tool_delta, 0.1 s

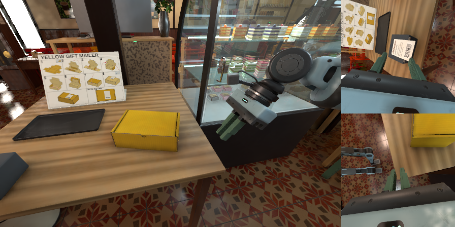R 152 260 282, -50 86 -8, -16 0 99, 12. L -542 247 107, 17 63 76, 8 76 -64, 58. Base. Camera 402, 0 56 83, 100 0 0

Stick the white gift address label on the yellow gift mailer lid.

R500501500 L499500501500500500500 B494481512
